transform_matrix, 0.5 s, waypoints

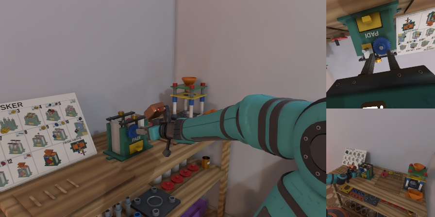R 513 -130 138, 97 2 -23, -3 100 -2, 35. Base. Camera -149 453 464, 66 -70 -26, -73 -69 0
matrix: -0.225 -0.029 0.974 0.513 -0.027 0.999 0.024 -0.130 -0.974 -0.021 -0.226 0.138; gripper: 0.035
base: 0.000 0.000 0.000

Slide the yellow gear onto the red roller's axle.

matrix: -0.401 0.444 0.801 0.550 0.066 0.886 -0.458 -0.204 -0.914 -0.131 -0.385 0.209; gripper: 0.046
